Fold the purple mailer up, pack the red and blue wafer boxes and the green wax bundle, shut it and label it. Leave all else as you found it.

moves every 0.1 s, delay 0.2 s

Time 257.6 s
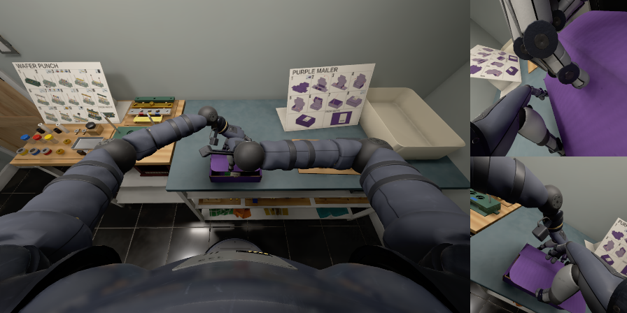C557 R493627328482598505500495600062t515507624i524584625m506584625r490540566l479539560e582587306 L498653360500600501400500492096t515512623i524394624m507394625r490460566l479461559e419588307 E500557

R500513505508500500500t500504500 Lt501500500
R500512507507500500500t499506500
R500511509507500500500
R501510511508501500500t499508500 Lt503501500
R501509511508501500500t499509500
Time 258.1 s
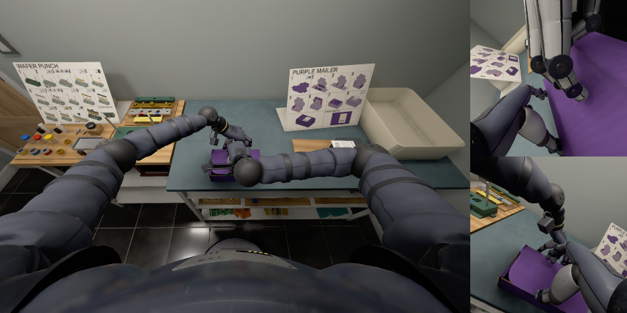C557 R492632330482597517499482598064t515505624i524584625m506584625r490540566l479539560e582589304 L498653360500600501400500492096t513512623i523394624m507394625r490460566l479461559e419588307 E500557

R500505508505500500500t499510500 Lt504501500
Lt504501500
Rt500509500 Lt505501500
Li501500500
R501501502
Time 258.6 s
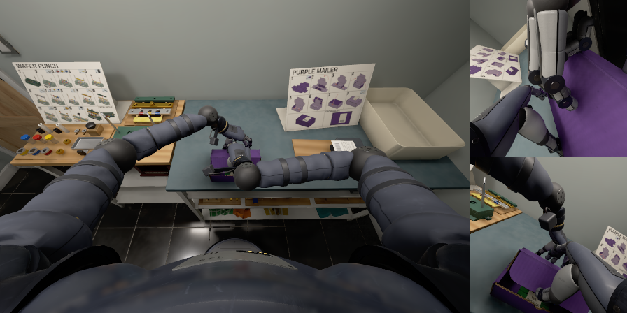C557 R492635334482595525499475597060t515509624i524584625m506584625r490540566l479539560e582591303 L498653360500600501400500492096t513512623i523394624m507394625r490460566l479461559e419588307 E500557

R501503505502500500500 Lt505501500
R501506508504499500500 Li501500500
R501507508505500500500 L500500499500499500500t506501500
R501509507505500500500r500500503
R501511505504500500500
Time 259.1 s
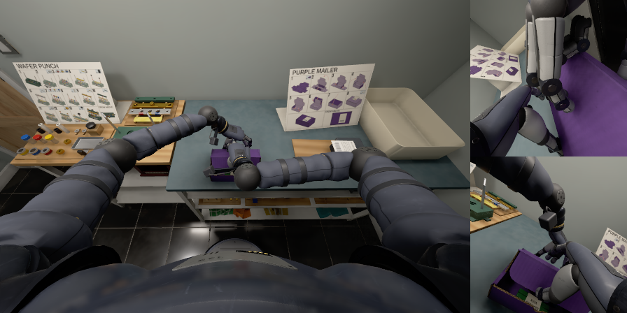C557 R492636336482594529499470595060t515509625i524584625m506584625r490540563l479539560e582592303 L498653361500600501400500492096t513512623i523394624m507394625r490460566l479461559e419588308 E500557

R501513503503500501500e500503498 Lt507502500
R501513501r499500504
R500513499r499500504 Li501500500
R501512498499500500500
R501510499497500500500 Lt506501500
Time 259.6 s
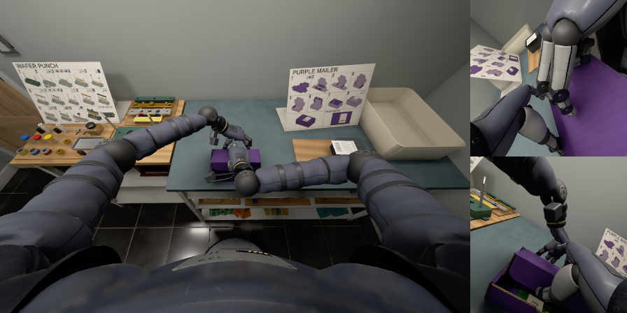C557 R492641335482593533499466594059t515510625i524584625m506584625r490540566l479539560e582594301 L498652360500600501400500492096t515513623i524394624m507394625r490460566l479461559e419588307 E500557

R500507501r500500501
Rt499505499
hold
Rt499504499r501500500
R500501501499500500500 Li500500499
R500503500495499500500t500504500r501500499 Lt505500500
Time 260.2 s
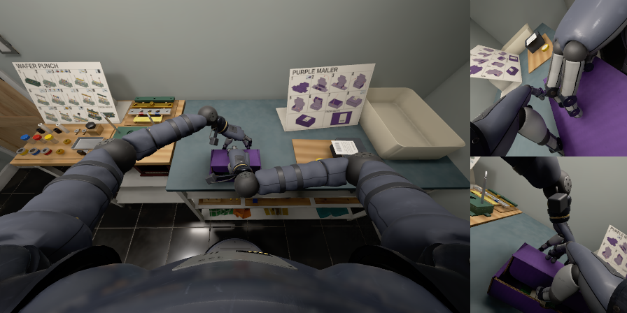C557 R492644335482594530499469595059t515511624i524584625m506585625r490540567l479539560e582595301 L498652361500600501400500492096t516513623i524394624m507394625r490460566l479461559e419588307 E500557

R501504499490499500500 L500500499
R501505498487499500500m500497501 Li500501500
R501507498485500500500m500495501r499500499e502492505 Li499503501
R501507499483500499500m500493501 Lt506500500i499505502
R500506499482500499500m500497501 Lt505500500i499507502
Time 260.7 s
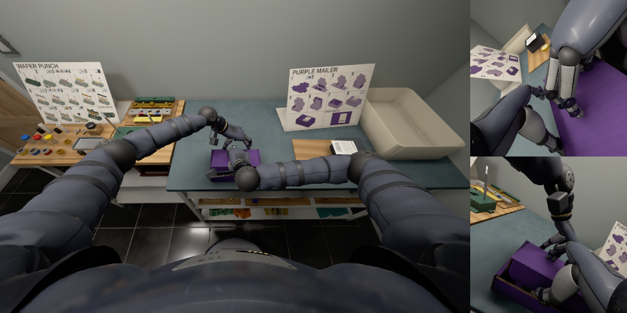C557 R492644334482597518497481598063t515509624i524585625m507589625r491540567l479539560e583592302 L498653361500600501400500492096t516513623i524395624m507394625r490460566l479461559e419588307 E500557

R500505499482500500500t501510500i500497500m499496500r500500499l500500499 Li500500501
R500506499482500500500t501516500i500494500m499493500r500500497l500500497 Li501496499
R500507500484500500500t501519499i500493500m499490500 Li501494498
R500507499486499500500t500494500i500502500m500496501r500500501l500500501
R500508498489499500500i500505500m500497501l500500502 Lt500500501
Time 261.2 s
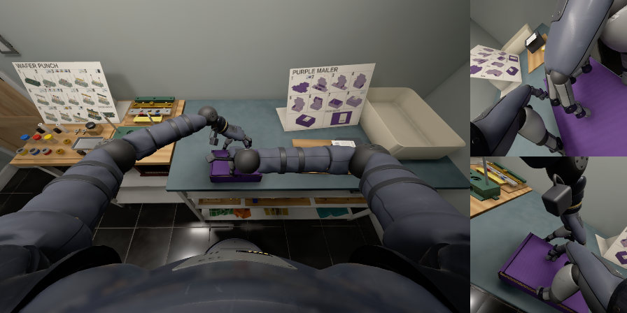C557 R493645333483598491498509600051t515518624i524580625m507587625r490540564l479539558e582589305 L498652360500600501400500492096t519513623i523397625m507394625r490460566l479461559e419588307 E500557

R500510498492500500500 Lt499500500
Lt499500500
Rm499500503 Lt497499500
R500510495496500500500m499501503 Lt497499500
Lt497500500
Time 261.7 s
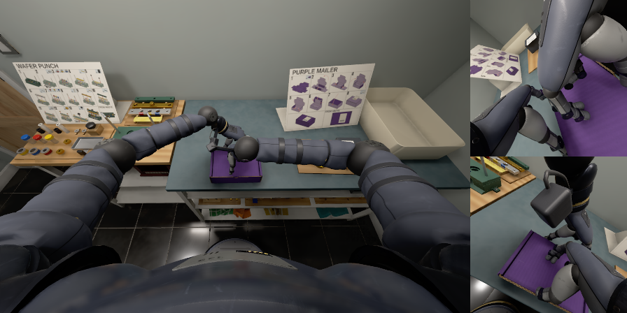C557 R492646334483597481497519598058t515510624i524584625m507583623r490540566l478539559e582588306 L498652360500600501400500492096t519513623i523398626m507394625r490460566l479461559e418588307 E500557

R500509495m499502504 L500500502
R500504495e500498501 L500497506
R500497495e500494503 L499492512
R500485496m499502503 L497480514
R500474498m499500501 L496470512
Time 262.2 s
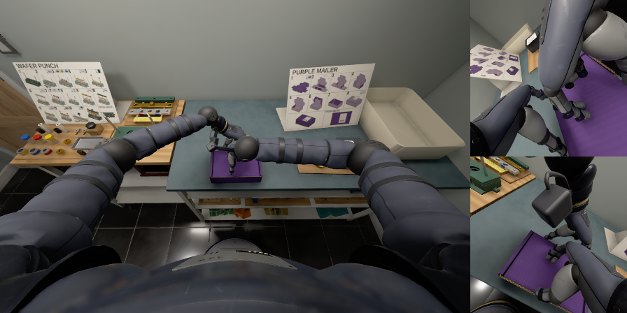C557 R493645334483597480497519598060t515509624i524584625m506584625r490540566l478539559e582587306 L498652361500600501400500492096t515512623i523398626m507394625r490460566l479461559e419588308 E500557

R500477500m500499499 L496477506
Rm501499498
Rm501499498 L500499499
hold
R503500500501500499500t500505500i500496500m500495499 L499500500
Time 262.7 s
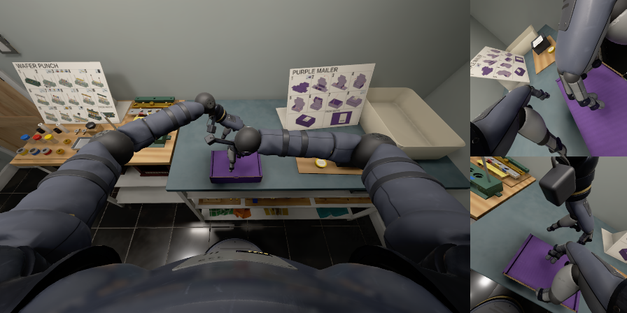C557 R493637333483596478497522597060t515509624i524584625m506584626r490540566l478539559e582583308 L497642366500600501400500492096t515513623i523398626m507394625r490460566l479461559e419583310 E500557

R518502500505505497500t500513500i500488500m500488500 L489499496499497499500
R534504500510509495500i500488500m500488500 L479498491499495498500
R541505498512511493500t500507500i500493500m500493500e522500489 L474497489500494498500
R541505498513512492500t500507499i500496499m500496499r500500499e519499490 L475496488500493498500
R540505500513512492500t499500500i500497500m500497500r500500501 L475496488500493498500
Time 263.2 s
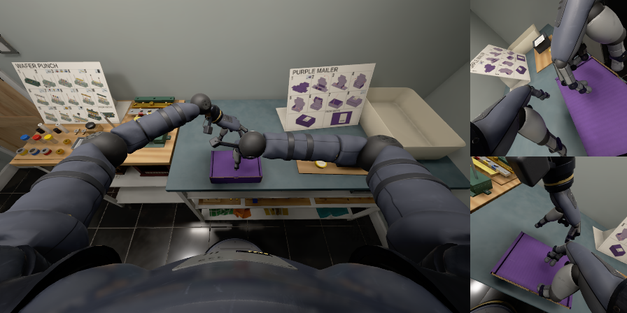C557 R500638333485598486505515599040t515519624i524574626m506574625r490540566l478539559e587584305 L492642364501600500401501488096t515513623i523398626m507394625r490460566l479461559e413583307 E500557

R539506500512512491500t500502500r500500501 L475497488500493498500
R539505500511513491500t501510498i499494499m500495499r500500499l501500499 L476497487500493498500
R539505500511513491500t500502500i500499500m500499500r500500499l501500500e511503491 L476497487500493498500
R540506501511512491500t500507499i500496499m500496499e510501492 L476497486500493499500
R540506503511512491500t499496502i501502501m500502501r500500501l500500501e510502491 L477498485500494499500
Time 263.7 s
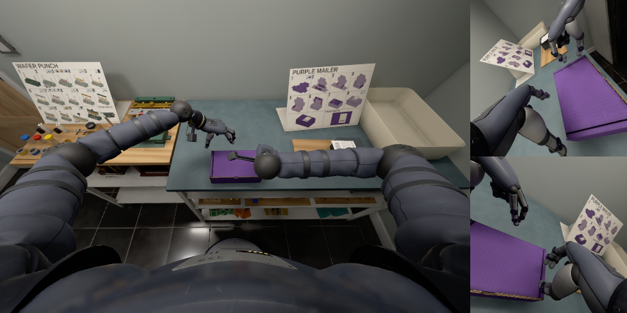C557 R523641334500599510528490596028t515525624i523569625m506569625r490540566l479539559e596585299 L479640357505600501403505475096t515513623i523398626m507394625r490460566l479461559e397583299 E500557

R540506504510513491500t500496501e508503491 L478498485500494499500
R541506505510514491500e507503492 L477497485501495500500
R542506507510514491500t500498500i500501500e507503492 L477498484500495500500
R542506509510514491500e507503492 L478498484500495499500
R541505510509514492500e506503493 L479498484500496499500
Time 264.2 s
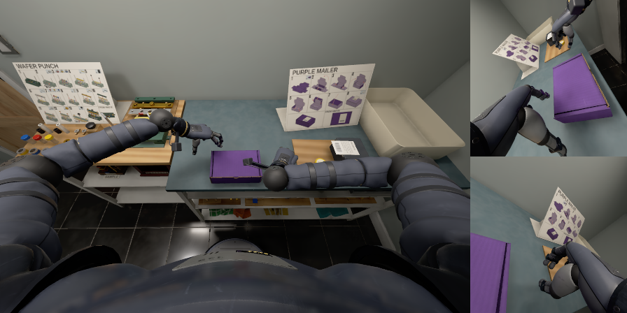C557 R545644336521594527546466582029t515525625i524569626m506569625r490540566l479539560e601586294 L467639350507600503407507464096t515513623i523398626m507394625r490460566l479461559e383580288 E500557

R542505511509514492500e505502494 L479499483501497499500
R542504513509515492500e503502496 L478499483501497499500
R541503514509515492500e501502497 L478498482500497499500
R540502515508515492500e500509493 L479498482500497499500
R538501515508515492500e500521483 L480498482501496498500
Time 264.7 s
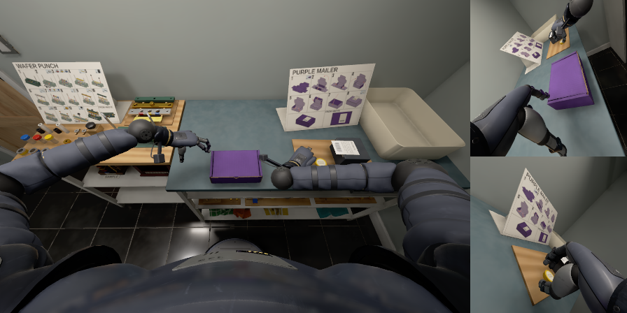C557 R571646343545582535559444558030t515524624i524569626m506569625r490540566l479539560e604587290 L453638340508600505410509457096t515513623i523398626m507394625r490460566l479461559e371575274 E500557

R538500515507515492500e497529479 L480498481501496497500
R538498515507515492500e493526483 L480498481501497497500
R536496515507515492500e489521490 L480498480501497497500
R531496514506514492500e486516497 L481498482501496497500
R518498509504509495500e490509501 L488499489
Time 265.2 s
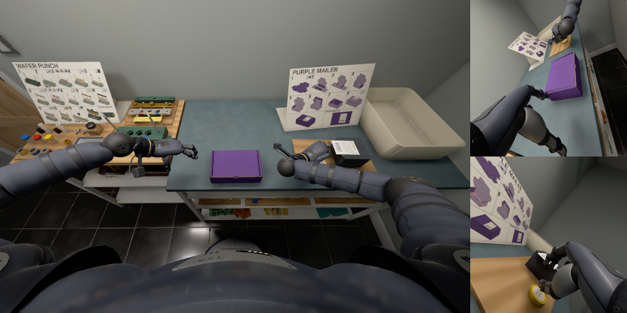C557 R593645352565570529562428531030t515524624i524569626m506569625r490540566l479539560e602599283 L443636330512599507414514451096t515513623i523398626m507394625r490460566l479461559e363568259 E500557

R506499503 L496500496500500499500
hold
R500500500500500500500 L501500501500500500500
hold
L500500500
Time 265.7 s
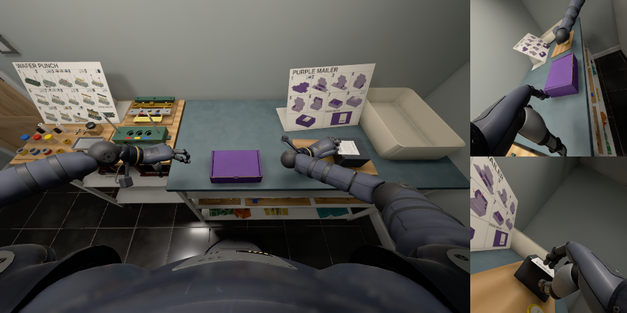C557 R600644354572564525561423521030t515524624i524569626m506569625r490540566l479539560e600601282 L439636326515599509416517449096t515513623i523398626m507394625r490460566l479461559e362565255 E500557

hold
hold
R499500500
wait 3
Lt505497501i500494498m500499500
Lt533476502i501486495m499492499r500501505l500500501
Lt556446489i502472485m499475494r498491535l499500516
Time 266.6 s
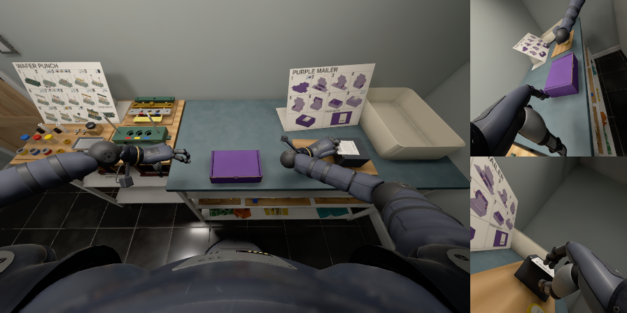C557 R600644354572564525561423521030t515524624i524569626m506569625r490540566l479539560e600601283 L439636326515599508416517449096t515513623i523398626m507394625r490460566l479461559e362565255 E500557

Lt553420469i503469479m498465486r494448554l492478541
Lt516412453i502472477m498466481r492404530l482434536
Lt486435462i501485485m499482487r495411500l481420509
Lt478465479m500491491l486444488
Lt487487492m500495495r500485489l497476484
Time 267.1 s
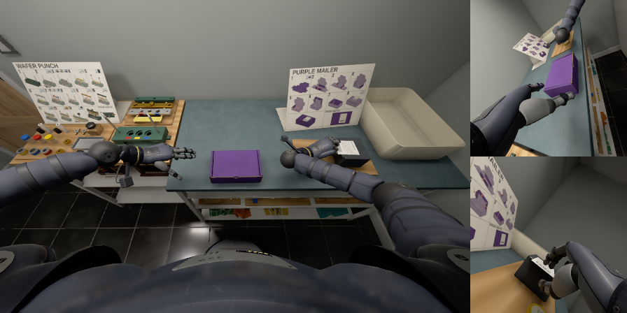C557 R600644354572564525561423521030t515524624i524569626m506569625r490540566l479539560e600601283 L439636326515599508416517449056t580433596i526366607m505358612r485411622l472438602e362565255 E500557

Lt493494496r499492492l501493493
R505500500 Lt496497499r499494494l501496495
R514501501 Lt497499501
R520502503 Lt499500501r500498498
R522502506 Lt501501500
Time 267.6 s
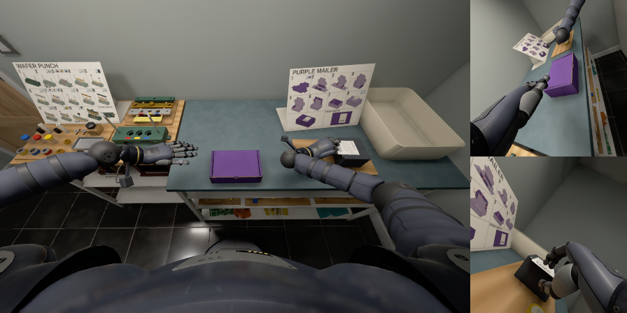C557 R600644354572564525561423521030t515524624i524569626m506569625r490540566l479539560e600601282 L439636326515599508416517449028t557396574i526360602m504347602r482357599l460379587e362565255 E500557

R517501505
R508500503 Lt500500499
hold
Lt499499500
hold
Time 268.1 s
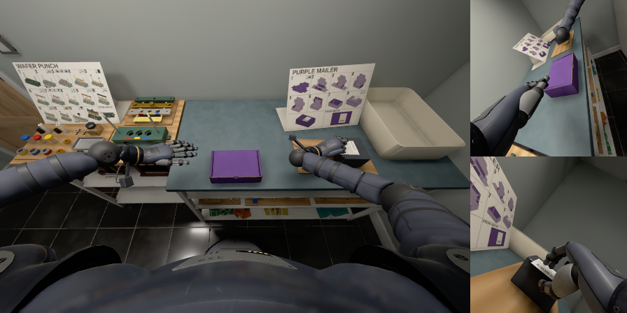C557 R609645356572564525561424521030t515524624i524569626m506569625r490540566l479539560e603600281 L439636326515599508416517449028t556397575i526360602m504347602r482355597l460378585e361565255 E500557

Rt500506500i500494500m500495500
hold
Ri500494500m500495500 Lt501500500
Rt500505500i500494500m500494500
Rt500504500i500494500m500495500
